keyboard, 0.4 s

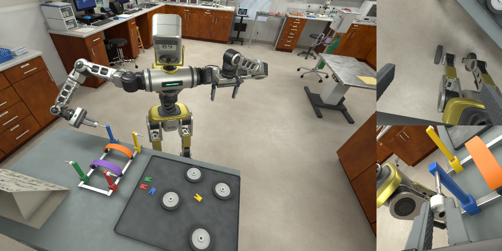R -526 720 776, 92 39 -7, -24 42 -88, 16. L 207 495 774, 0 100 0, -97 0 -26, 110. Base. Camera 883, 3 67 74, 100 -5 0

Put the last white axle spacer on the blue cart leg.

R> d8 f6 w1 x16
